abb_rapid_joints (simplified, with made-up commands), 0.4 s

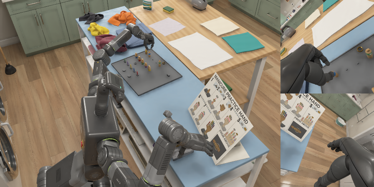R joints 155 69 -85 94 -83 109 -154, 412 -399 323, 0 0 -100, 100 0 0, 96, tips 15 -12 123, 21 106 124, 4 106 125, -13 107 122, -28 104 102. L joints 129 80 -96 56 89 -69 -9, 512 699 111, 7 1 -100, -96 -28 -7, 9, tips 15 -30 124, 15 -63 126, 7 -44 74, -10 -40 66, -22 -39 60. Torso joints 145. Base. Camera 90 -1026 1296, 14 72 -68, 97 -23 -5
T_ROB_R: MoveAbsJ [155.2,69.2,-84.8,93.9,-83.0,108.8,-153.9], v10, fine, tool0;
T_ROB_R: g_MoveTo 96.0;
T_ROB_R: Set_thumb [15.0,-12.0,123.1];
T_ROB_R: Set_index [21.1,105.6,124.2];
T_ROB_R: Set_middle [4.0,106.3,125.3];
T_ROB_R: Set_ring [-12.5,106.7,121.6];
T_ROB_R: Set_little [-28.1,104.4,102.2];
T_ROB_L: MoveAbsJ [129.4,79.9,-95.9,56.5,88.7,-68.9,-8.5], v10, fine, tool0;
T_ROB_L: g_MoveTo 8.7;
T_ROB_L: Set_thumb [15.1,-29.9,124.2];
T_ROB_L: Set_index [15.1,-63.4,125.5];
T_ROB_L: Set_middle [6.6,-43.7,74.1];
T_ROB_L: Set_ring [-10.3,-40.4,65.7];
T_ROB_L: Set_little [-21.6,-38.9,59.5];
Set_torso [144.7];
Set_base [0.0,0.0,0.0];

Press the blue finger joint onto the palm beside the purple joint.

T_ROB_L: MoveAbsJ [123.7,78.0,-95.7,48.0,93.9,-63.9,-15.7], v150, fine, tool0;
T_ROB_L: g_MoveTo 8.4;
T_ROB_L: Set_thumb [15.2,-29.9,124.2];
T_ROB_L: Set_index [15.4,-62.7,125.3];
T_ROB_L: Set_middle [6.6,-43.9,74.2];
T_ROB_L: Set_ring [-10.3,-40.4,65.5];
T_ROB_L: Set_little [-20.8,-38.9,58.9];
Set_base [0.0,-0.1,0.0];
